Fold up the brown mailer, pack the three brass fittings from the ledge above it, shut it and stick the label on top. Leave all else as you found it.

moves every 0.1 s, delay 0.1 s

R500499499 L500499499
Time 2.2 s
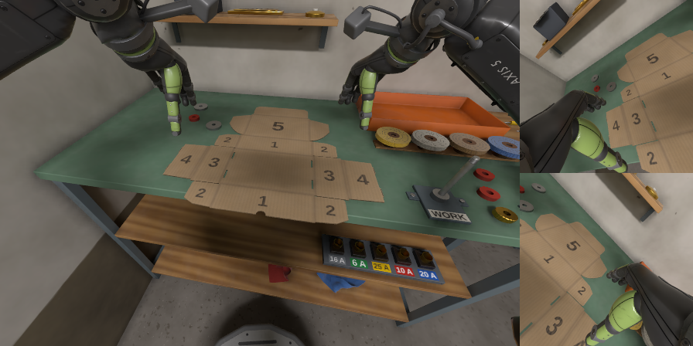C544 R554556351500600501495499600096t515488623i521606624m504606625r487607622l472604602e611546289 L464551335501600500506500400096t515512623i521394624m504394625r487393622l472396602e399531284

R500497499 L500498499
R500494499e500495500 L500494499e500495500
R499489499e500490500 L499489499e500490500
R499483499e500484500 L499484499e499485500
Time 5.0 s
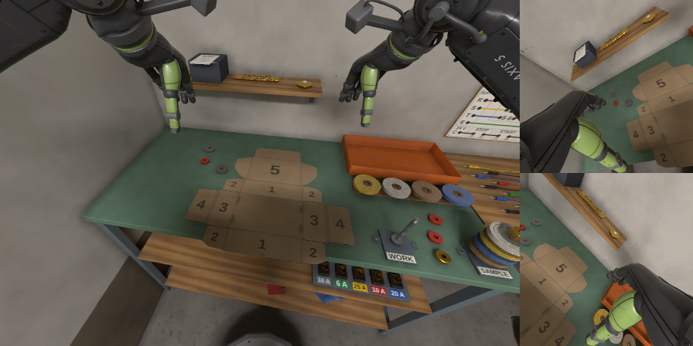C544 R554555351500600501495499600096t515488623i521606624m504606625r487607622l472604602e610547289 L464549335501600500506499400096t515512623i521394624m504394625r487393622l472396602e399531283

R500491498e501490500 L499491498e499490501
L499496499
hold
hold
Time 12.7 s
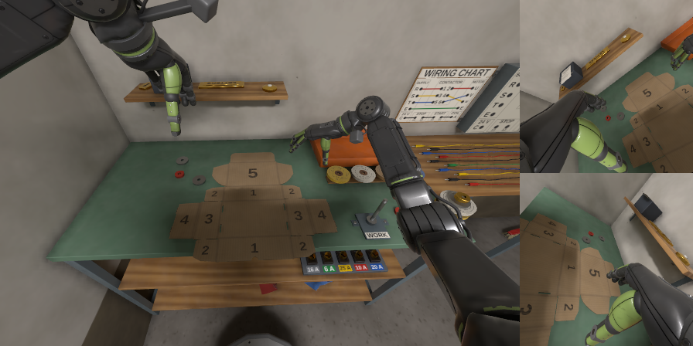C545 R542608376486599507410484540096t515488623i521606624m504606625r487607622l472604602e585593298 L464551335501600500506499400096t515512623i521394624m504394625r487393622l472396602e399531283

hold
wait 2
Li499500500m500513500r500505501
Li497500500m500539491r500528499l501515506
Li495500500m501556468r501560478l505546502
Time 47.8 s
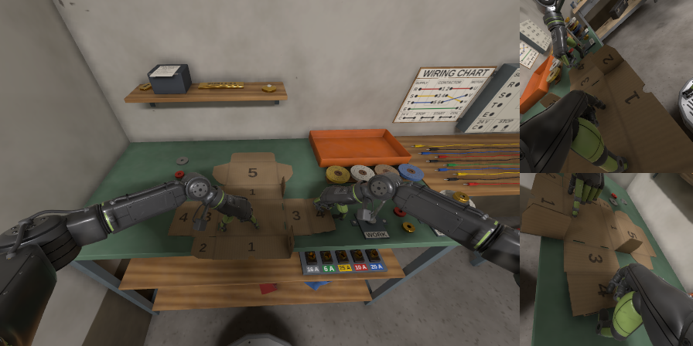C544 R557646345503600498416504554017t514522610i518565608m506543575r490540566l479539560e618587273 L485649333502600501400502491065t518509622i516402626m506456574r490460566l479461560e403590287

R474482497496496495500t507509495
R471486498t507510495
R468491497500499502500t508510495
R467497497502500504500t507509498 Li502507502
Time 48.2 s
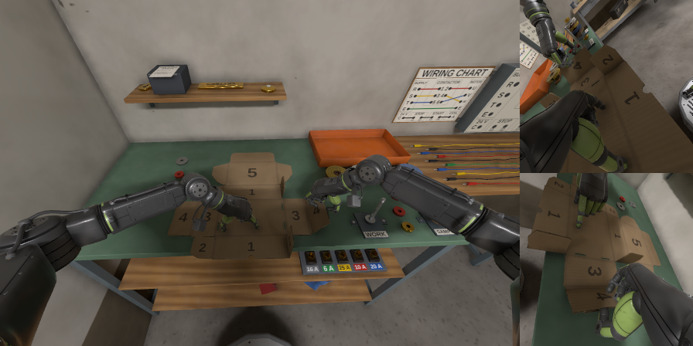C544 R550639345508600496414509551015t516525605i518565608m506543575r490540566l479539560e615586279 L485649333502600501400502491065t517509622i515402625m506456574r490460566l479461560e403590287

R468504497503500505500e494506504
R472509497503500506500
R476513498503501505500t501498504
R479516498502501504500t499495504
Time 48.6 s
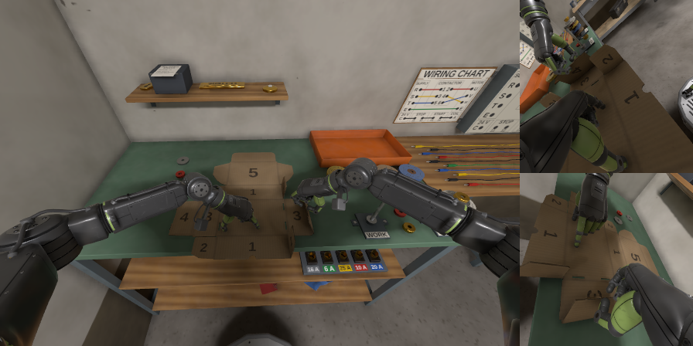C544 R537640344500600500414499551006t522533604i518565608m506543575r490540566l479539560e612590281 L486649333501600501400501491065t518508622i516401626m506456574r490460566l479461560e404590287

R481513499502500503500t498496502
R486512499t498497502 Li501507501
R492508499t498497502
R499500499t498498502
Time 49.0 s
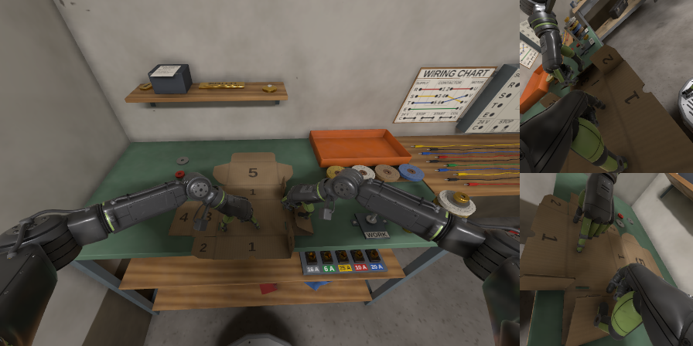C544 R531645344497600502414496551010t520530606i518565608m506543575r490540566l479539560e609593282 L486649333501600501400501491065t518508622i516401625m506456574r490460566l479461560e404590287

R506482500499500498500t498498501
R511465502498499497500
R507461510499492498500t499500500 Li501508502
R501466517500486499500
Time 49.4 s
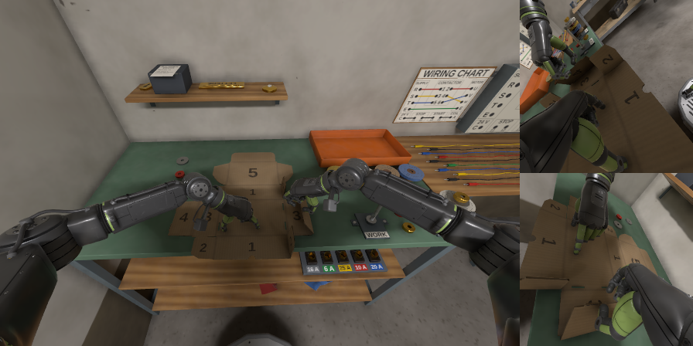C544 R534636345500600500413499549012t518528607i518565608m506543575r490540566l479539560e610590282 L486649333501600501400501491065t518508622i515401625m506456574r490460566l479461560e404590287

R498479514500490500500t500501500
R499492505500496500500
hold
R500499499500500500500
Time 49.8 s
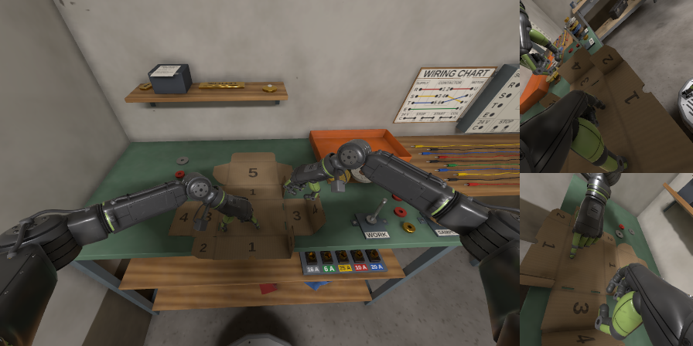C544 R533629349500600500408500538011t517528607i518565608m506543575r490540566l479539560e608586287 L486649333501600501400502491065t518508622i515401626m506456574r490460566l479461560e404590287

Lt500500501
Lt500500501
hold
hold
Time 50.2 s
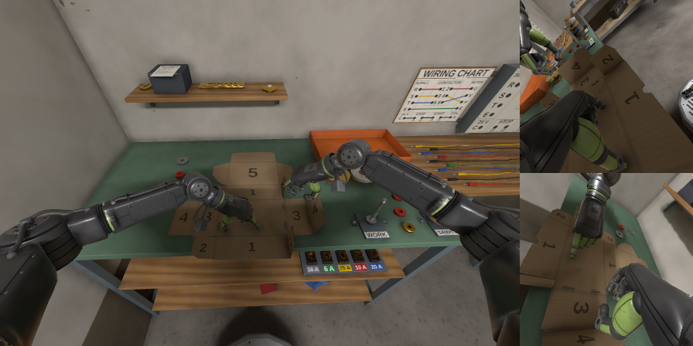C544 R533629349500600500408500538011t517529607i518565608m506543575r490540566l479539560e607586287 L486649333501600501400501491064t518508623i515402626m506456574r490460566l479461560e404590287

Lt500500499
hold
Lt500499500
Lt502499501
Lt501499501
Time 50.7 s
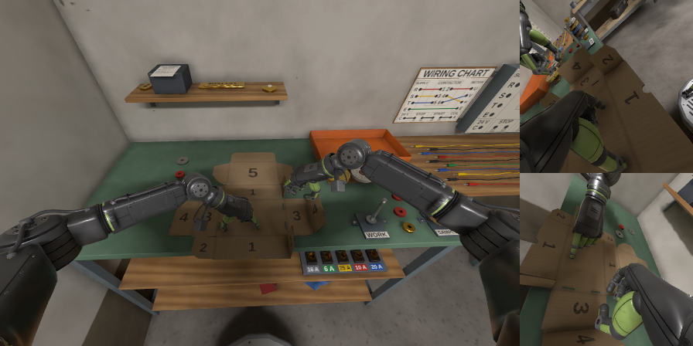C544 R533629349500600500408500538011t517529607i518565608m506543575r490540566l479539560e607586287 L486649333502600501400502491065t517509622i515401626m506456574r490460566l479461560e404590287

hold
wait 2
Li502507502
R499500500t499494500i499506500 L496511496t499491503i501510502
R493502502500497500500t498485504i498517505 L494499496t498486499i500513497
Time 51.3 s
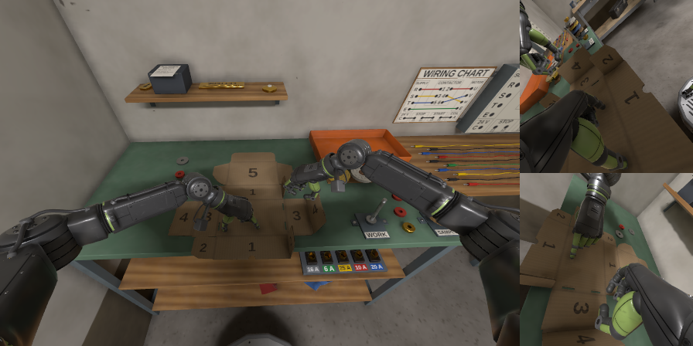C544 R533629349500600500408500539013t517527607i517566608m506544575r490540566l479539560e607586287 L486649333501600501400501491064t518507624i515401626m506456574r490460566l479461560e404590287

R486504504500495500500t498482512i497525516 L492486497t498485495i500511497
R482504505500494499500t499475517i499532515 L490475501500499502500i500510493
R482503504500493499500t499473511i500523508 L488469505500498500500t500492488i501510484
R483503504500493500500t502479504 L483476511500496499500t500489486i501510485
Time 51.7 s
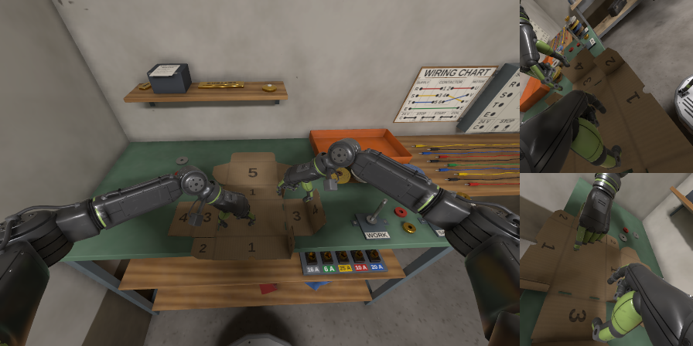C545 R528631350501600500405501532053t516504623i515599625m506544575r490540566l479539560e603587289 L483642332498600500400499490041t516492619i515415621m506456574r490460566l479461560e402587286

R484504504500493500500t500489499i500503499 L479484517501493498500t500489489i501509490e491490497
R484505505500493500500 L477490521501492497500t501489494i501509497
R483505505500494499500 L477494523501492497500t501491498i501511500
R483505505500494499500 L477496524501491497500t500497499i500503499
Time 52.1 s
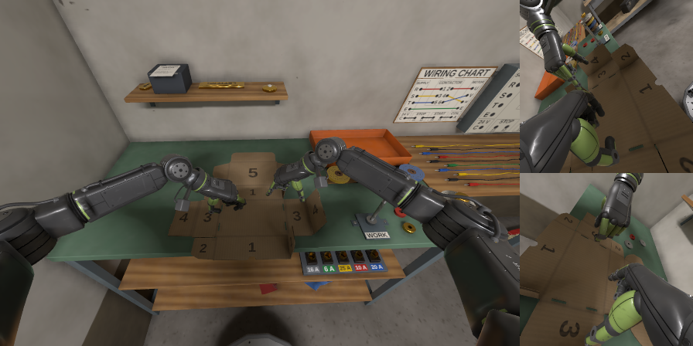C544 R521633353501600499402501521070t516488623i515603625m506544575r490540566l479539560e596589294 L474636340502600501402502481021t517478607i517429608m506456574r490460566l479461560e398583284

R484504505501494500500 L478496523501491497500t500491497i501508496m500500497r500500497l500500498
R484505505501493500500 L478497523501491497500t500496500i500502500m500501500r500499500l501500500
R484505504500493500500 L478499524501492497500t500500499i501506499m500500499r500500499l500500499
R484506504500494500500 L478502524501493497500t501494498i502511497m500500498r500499498l500500498
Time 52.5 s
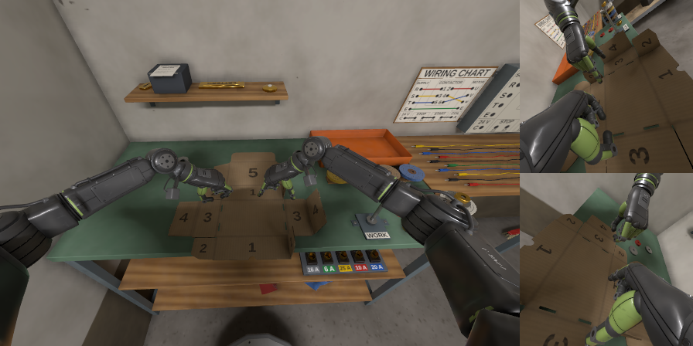C544 R514636355502600500401502512070t516488623i515603625m506544575r490540566l479539560e588590298 L464635351507600503406507468010t517471606i518435606m506457573r490460565l479461559e396583282

R485508505500494500500 L480504524501493497500t500501500i500501500m500499501r500500501l500500501
R487510504500494499500 L481507524502494498500t501494499i500503499m500500499r500500499l500500499
R489512503500495500500 L482509524502495498500t500502502i498493503m500500502r500500502l500500502
R493514501e487502503 L482510523501495498500i499495502m500500502
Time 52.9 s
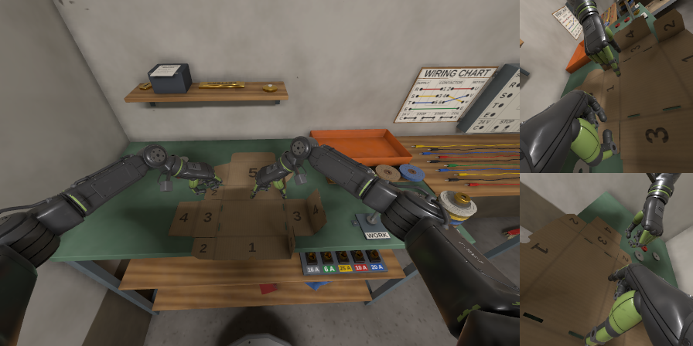C545 R507641358502600499400502502070t516488623i515603625m506544575r490540566l479539560e577591302 L455639363511599505410512459005t518468605i518440606m506456572r490460564l478461558e400586284

R497516500501499500500 L483511522502495498500m500500502
R500514499 L485516520502496499500
R501512498 L489520515501497499500t500501500
R502512498 L495521508
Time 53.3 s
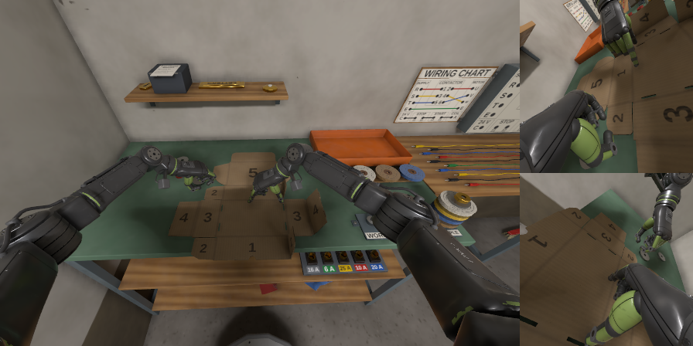C545 R506647358502600500400502501070t516488623i515603625m506544575r490540566l479539560e575593301 L448646372514599507413516453010t517471606i518435608m506456574r490459566l478461560e407589287

R501512499 L498519502
R500512499 L500517499
R501515498i500503499 L500515498
R501515498i500504499 L501509499
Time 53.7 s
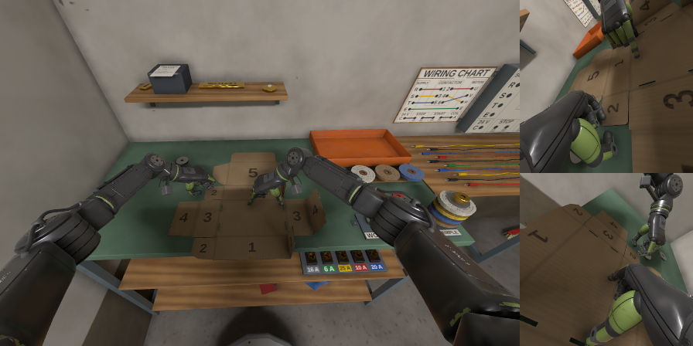C544 R505650359500600501400500501071t515488623i515603625m506544575r490540566l479539560e574594302 L447653373514599507413516453010t517471606i518435608m506456574r490459566l478461560e410592289

hold
Ri500503499
Ri500504499
Lt501501502
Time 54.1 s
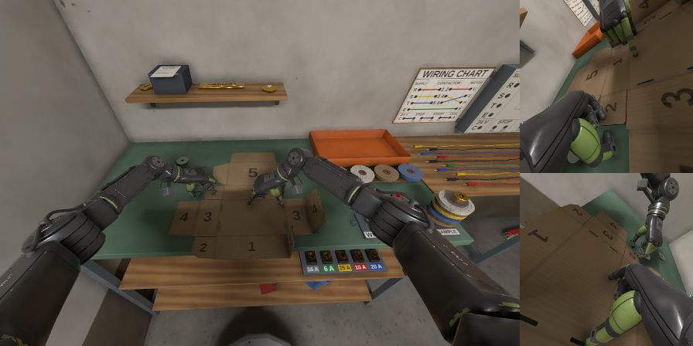C544 R505650360499600501400499501072t516487623i515604624m506544575r490540566l479539560e573595303 L447654374514599508413516453010t517471605i518435607m506456574r490459566l478461560e412593291

Rt499501500
hold
Ri500505498 L500504500
hold
L501504499500500500500t500502502
Ri499505498 L505503498e497499499
Rt499502500 L510502497
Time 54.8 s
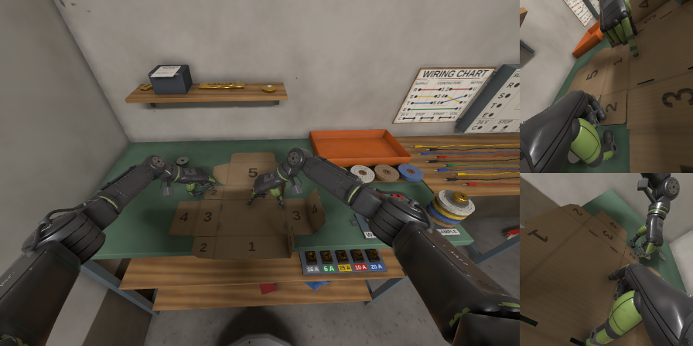C544 R505650360500600501400500501072t515487622i515604624m506544575r490540566l479539560e573595303 L447654374514599508413516453010t518471606i518435608m506456574r490459566l478461560e411593291

Rt499503500i499506498 L513503498t500502502
Rt499505501 L512502499500500499500
Rt499505501 L509500499501500497500t501501502
R500514498 L508497499502501494500t502499501
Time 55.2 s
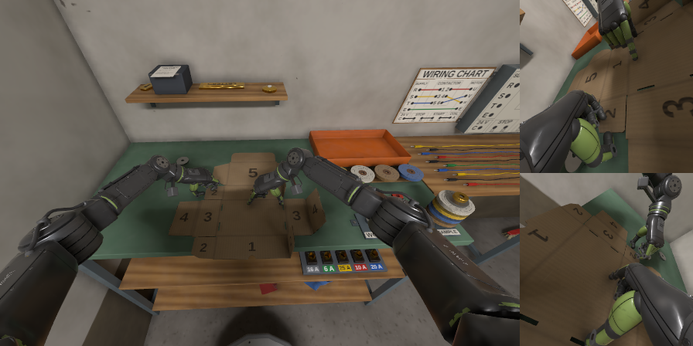C544 R506650360500600501400500501073t515487622i515606624m506544575r490540566l479539560e573595303 L451654374513599508413516453012t516473607i518435608m506456574r490459566l478461560e411592290

L508492499503501492500
L509487499504500492500t504497499
Rt498505501 L511483499503500493500t505495497
L514481499t505493496
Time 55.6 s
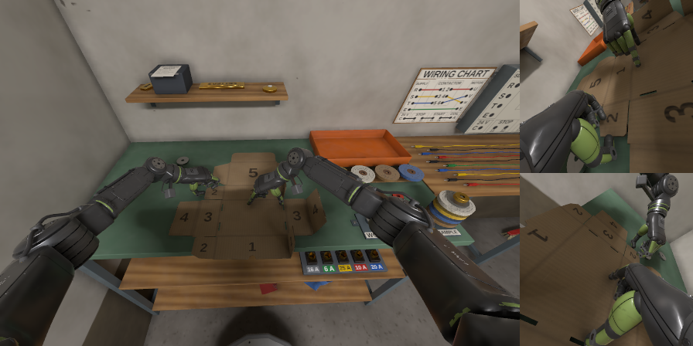C544 R506650360500600501400500501072t516487622i516606624m506544575r490540566l479539560e573595302 L452651373522597513415525454016t514476610i518435608m506456574r490459566l478461560e409594288

L519481499t506491495
L524482500
Rt498505501 L528486499t506490496
Rt498505501i499504498 L530492499499500501500t506491498
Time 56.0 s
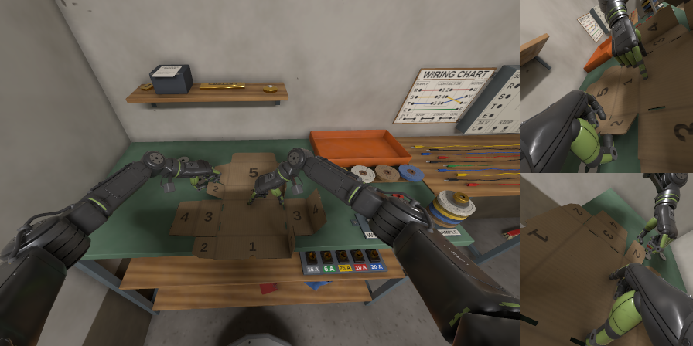C544 R506650360500600501400500501072t515488622i515606624m506544575r490540566l479539560e574595303 L456642374525596514416528454014t516474605i518435608m506456574r490459566l478461560e407592288

L529497500499500502500e505494507
L528501500499500502500t503500503
L528504500499500502500t501504505
L528508500499500502500t499506504
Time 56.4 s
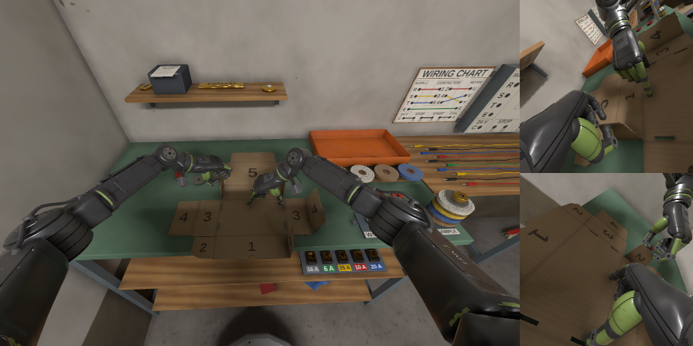C544 R505650360501600501400501501072t515488622i515606624m506544575r490540566l479539560e573594303 L466638374523597513415526454003t521463602i518435608m506456574r490459566l478461560e408589291

L526511501498500503500t498505503
L522516500498500504500t498504502
Ri500504499 L517520500498500504500t498503502
L510522501498500504500
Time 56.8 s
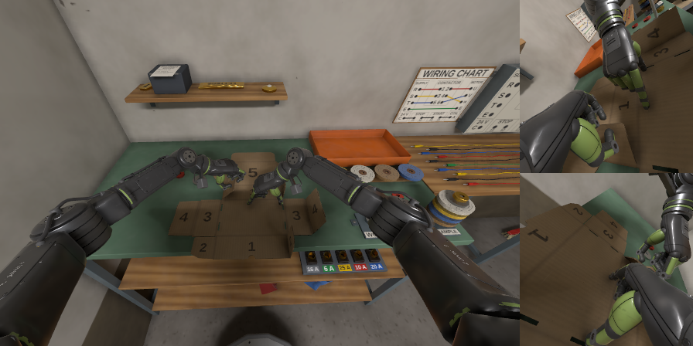C544 R506650360501600501400501501072t515488622i515606624m506544575r490540566l479539560e573594303 L478643374518598510414521454009t520470606i518435608m506456574r490459566l478461560e416590294

L504520501498500504500t498502501
Ri500502499 L500516500499500504500
L499509500
Ri499501500 L498500500t499501501
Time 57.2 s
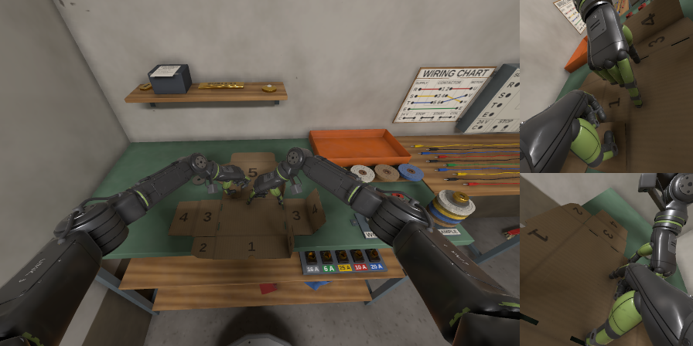C544 R506650360501600501400501501072t516488622i515608623m506544575r490540566l479539560e573594303 L480651374513599507413515453011t518472606i518435608m506456574r490459566l478461560e422592296

L496481500e490488503
Ri499500500 L492461500e480478502
L486452498
R500512497i499499501 L480459491499500499500t500499499
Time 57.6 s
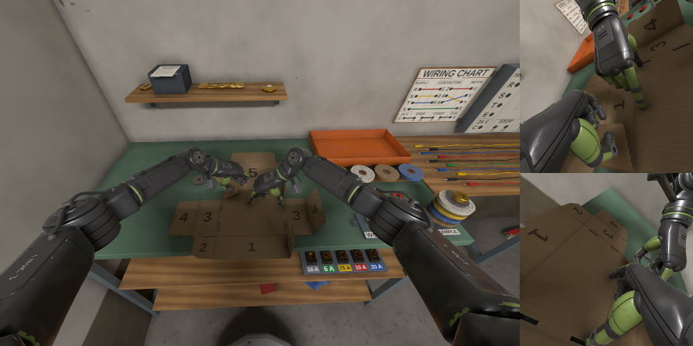C544 R506650360501600501400501501072t516488622i515608623m506544575r490540566l479539560e572594302 L478641374512599508413514453012t517472607i518435608m506456574r490459566l478461560e415585295

R500505497 L478472477
R500497496 L479486463
R499489492i500498501 L481496455500500499500
R500485485t500500501 L483500452e462496469
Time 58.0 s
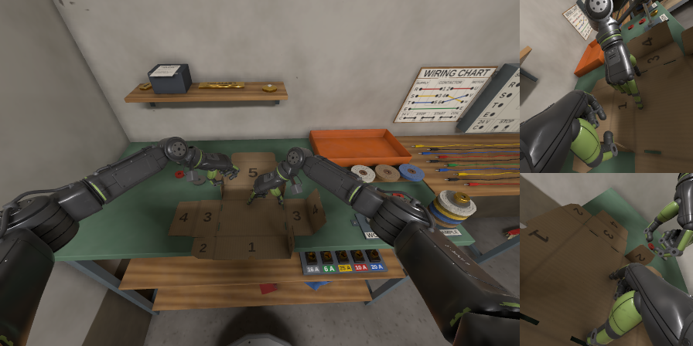C545 R506649358502600500400502501068t514492623i514606624m506544575r490540566l479539560e575594301 L469631361512599507413514453011t517472606i518435608m506456574r490459566l478461560e398581284

R501487477t501497500 L484501449e465495468
R502494472t502496500 L485501450499500499500e470496468
R502499471 L486503452e473497467
R501499473 L484505454499501499500e476495467
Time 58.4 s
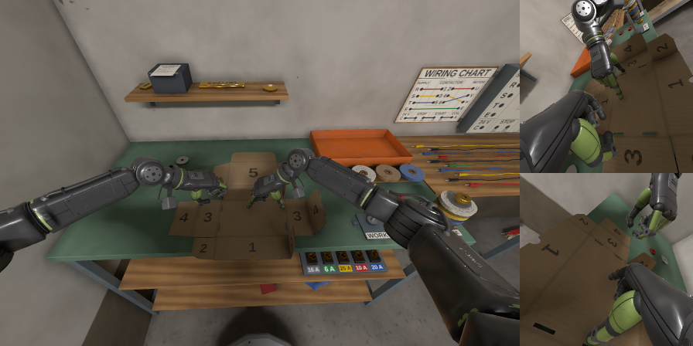C544 R506645350503600500400503501070t514489623i515605624m506544575r490540566l479539560e582594299 L463631343513599508413515453011t517472606i518435608m506456574r490459566l478461560e387580273

R501500472 L481511457
R500500473e514500493 L478518462500500499500
R501500477 L478528470
R501501483 L480534479
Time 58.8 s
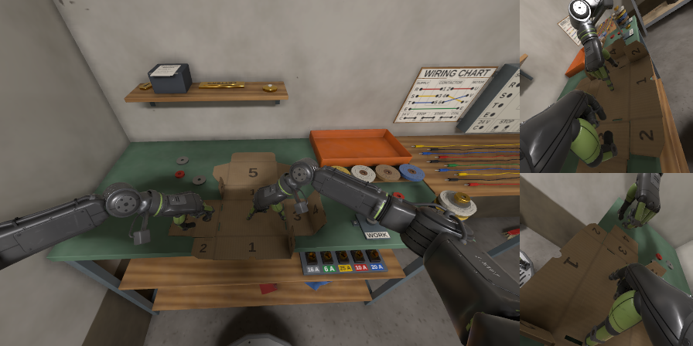C544 R506646338502600501400502501072t515488623i515605624m506544575r490540566l479539560e589595295 L455636325514599508413516453011t517472606i518435608m506456574r490459566l478461560e377578258

R501510491 L488534489
R501518497 L496530496
R501518499 L501523499
R501514499i501500500 L501515499
